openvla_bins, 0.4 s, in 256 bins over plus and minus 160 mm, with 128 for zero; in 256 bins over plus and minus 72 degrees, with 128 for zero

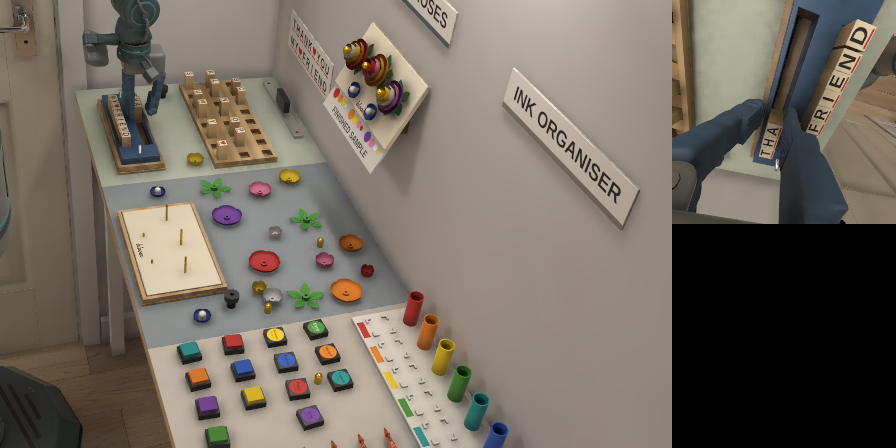R -430 -241 1808, -17 74 65, -92 12 -37, 26. Base. Camera 1886, 13 -77 -62

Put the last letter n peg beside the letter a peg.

129 121 122 128 128 128 90 128 128 128
